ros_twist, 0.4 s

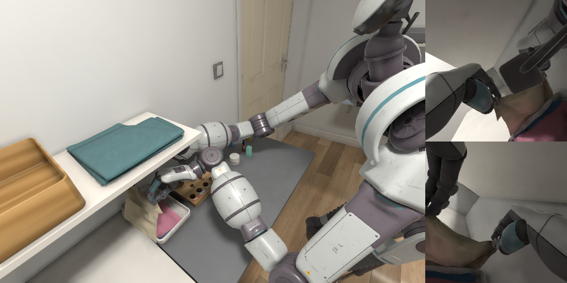R 895 145 181, 49 49 -72, 51 51 69, 0, tips 21 54 151, 29 67 153, 6 67 153. L 738 209 185, 47 48 -74, -52 -52 -67, 0, tips 21 -54 150, 30 -67 153, 5 -68 153. Base. Camera 356 604 755, 27 -78 -57, -96 -27 -9

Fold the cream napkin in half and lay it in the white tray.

right_twist: {linear: {x: -0.006, y: -0.013, z: -0.001}, angular: {x: 0.00, y: 0.00, z: 0.00}}
right_gripper: {position: 0.000}
right_thumb: {thumb_x: 0.000, thumb_y: 0.000, thumb_z: 0.000}
right_index: {index_x: 0.000, index_y: 0.000, index_z: 0.000}
right_middle: {middle_x: 0.000, middle_y: 0.000, middle_z: 0.000}
left_twist: {linear: {x: -0.005, y: -0.014, z: -0.003}, angular: {x: -0.01, y: 0.02, z: 0.00}}
left_gripper: {position: 0.000}
left_thumb: {thumb_x: 0.000, thumb_y: 0.000, thumb_z: 0.000}
left_index: {index_x: 0.000, index_y: 0.000, index_z: 0.000}
left_middle: {middle_x: 0.000, middle_y: 0.000, middle_z: 0.000}
cmd_vel: {linear: {x: 0.000, y: 0.000}, angular: {z: 0.000}}
